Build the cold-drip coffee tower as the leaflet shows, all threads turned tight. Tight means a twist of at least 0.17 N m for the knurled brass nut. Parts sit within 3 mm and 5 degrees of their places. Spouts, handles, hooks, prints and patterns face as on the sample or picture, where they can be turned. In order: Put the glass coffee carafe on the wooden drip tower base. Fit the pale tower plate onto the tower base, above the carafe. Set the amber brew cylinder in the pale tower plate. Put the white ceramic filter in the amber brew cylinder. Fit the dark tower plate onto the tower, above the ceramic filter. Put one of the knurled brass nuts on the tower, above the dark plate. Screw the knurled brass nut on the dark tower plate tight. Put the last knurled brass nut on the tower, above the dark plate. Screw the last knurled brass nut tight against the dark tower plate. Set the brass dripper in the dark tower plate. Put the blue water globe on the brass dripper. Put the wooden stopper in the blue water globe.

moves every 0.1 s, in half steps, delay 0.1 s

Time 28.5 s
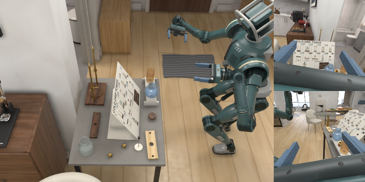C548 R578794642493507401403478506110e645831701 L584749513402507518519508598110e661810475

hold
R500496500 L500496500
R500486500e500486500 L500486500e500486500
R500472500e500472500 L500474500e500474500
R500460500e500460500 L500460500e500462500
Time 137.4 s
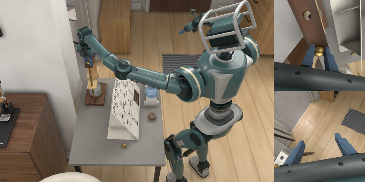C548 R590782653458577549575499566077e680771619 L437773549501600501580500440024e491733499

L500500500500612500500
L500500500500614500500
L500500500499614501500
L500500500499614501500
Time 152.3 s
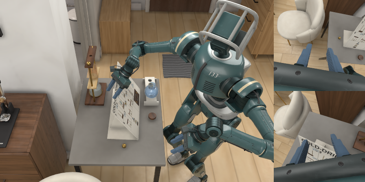C548 R473783501447577465444499583052e512773587 L547758404435576505506499600039e652738388

R556526429501526501500e482506411
R560532430500532500500e479484409
R559536438499536501500e482476409
R557538449499536501500e490480411
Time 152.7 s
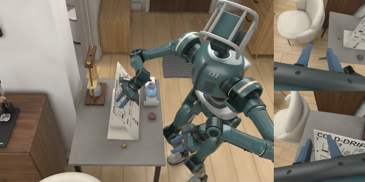C548 R484789486440576476461499592038e508774569 L547758404435576505506499600039e652738388

R554538457500536500500e498482412
R551540463500536500500e503482415
R547544468500536500500e510488419
R542556471500536500500e516494425
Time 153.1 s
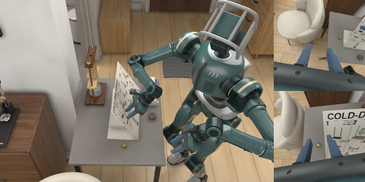C548 R496797476435575492486499599038e507770550 L547758404435576505506499600039e652738388

R535568472499536501500e521498429
R522584474499534501500e521498437
R509596476500530500500e522496441
R495602482500522500500e519494454
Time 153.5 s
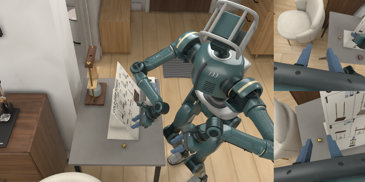C548 R503811470434575509513499599038e511770535 L547758404435576505506499600039e652738388

R485604486500516500500e519494460
R477604489497512500500e520506467
R474598489497510500500
R477590492500510500500
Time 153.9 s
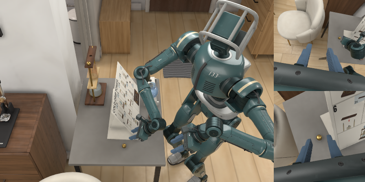C548 R500833467435574518526499596038e516769525 L547758404435576505506499600039e652738388

R481578493500508500500
R489554495
R494532497499502499500
R496516499
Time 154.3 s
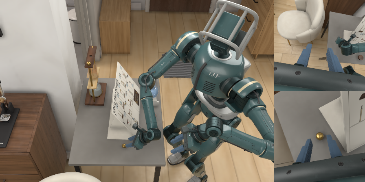C548 R496849466436574522532499595038e523777521 L547758404435576505506499600039e652738388

hold
hold
hold
R494506503
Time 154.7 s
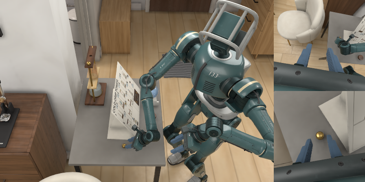C548 R495851465437574522533499595038e524778520 L547758404435576505506499600039e652738388

R487516505
R479528508
R475532509499500501500
R476530508
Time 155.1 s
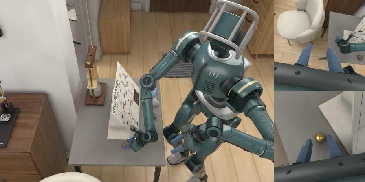C548 R492855467437574522533499594038e524779521 L547758404435576505506499600039e652738388

R480522506
hold
R497504503
hold
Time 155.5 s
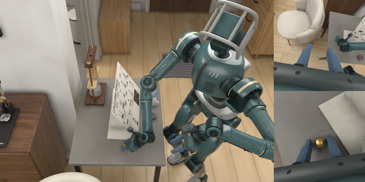C548 R489859468436574522533500595038e525781521 L547758404435576505506499600039e652738388

R500500500500500500463
hold
R500500500
hold
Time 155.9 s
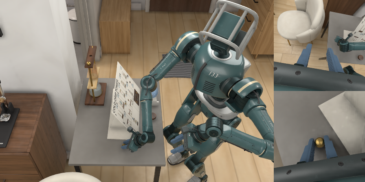C548 R489859468436574522533500595024e525781521 L547758404435576505506499600039e652738388

hold
hold
R500490500
R500474500
R501450499
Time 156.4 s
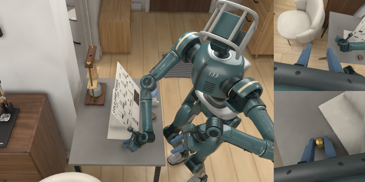C548 R489858468436574522533500595023e525781521 L547758404435576505506499600039e652738388

R503432500500502500500
R507414501500504500500
R511400503500506500500
R513392504501506501500
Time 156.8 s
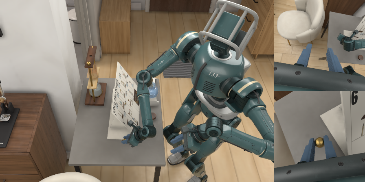C548 R490842468437574522534501594023e519774524 L547758404435576505506499600039e652738388

R512390508e471434508
R508394518e466420515
R501396531501496499500e463422534
R493404548501490499500e460420553
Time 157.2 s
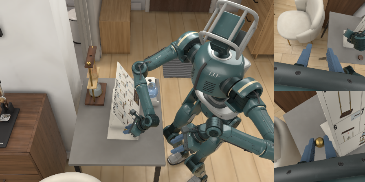C548 R492819471437574524535501594023e512761527 L547758404435576505506499600039e652738388

R485412560500484500500e461420573
R481420570500478500500
R478426576501476499500
R475432578501480499500
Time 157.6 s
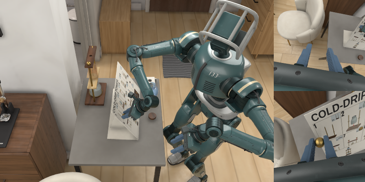C548 R489801483434574514522501597023e504745542 L547758404435576505506499600039e652738388

R471436583500482500500
R468442586500486500500
R464448587500490500500
R460456592500494500500e520476613
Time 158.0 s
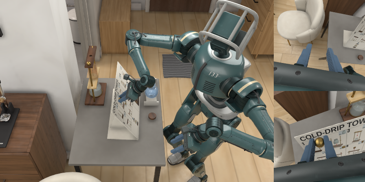C548 R483788501433574506510501599023e502737566 L547758404435576505506499600039e652738388

R459462596
R457468597
R456472599501504501500
R455476597501506501500
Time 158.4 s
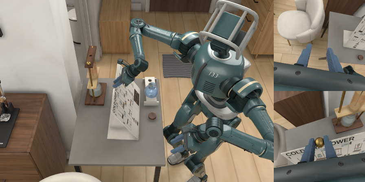C548 R475780521433574505508501600023e507734591 L547758404435576505506499600039e652738388

R455476597500508500500
R453476599500506500500
R455476600500506500500
R453474599500506500500
